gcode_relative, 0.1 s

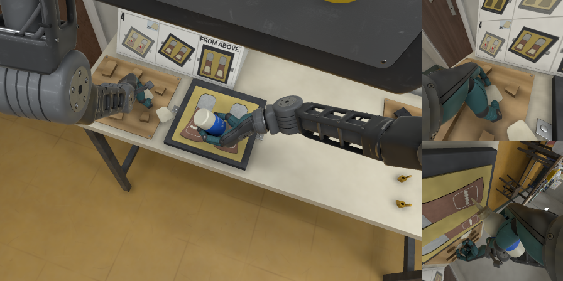R 127 80 94, 27 94 -21, -88 15 -46, 12, tips 16 33 122, 21 59 124, 4 60 123, -13 63 121. L 201 312 -3, 31 -29 -91, -67 -75 1, 27, tips 17 -18 107, 16 -75 108, 6 -44 66, -10 -41 59. Base. Camera -280 -44 793, 45 12 -88, 35 -93 5

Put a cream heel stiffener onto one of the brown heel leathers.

T1 G91 G1 X0.5 Y-0.8 Z2.2 A0.0 B0.0 C0.0 S0.0
T2 G91 G1 X-0.2 Y0.0 Z2.0 A0.0 B0.0 C0.0 S11.5
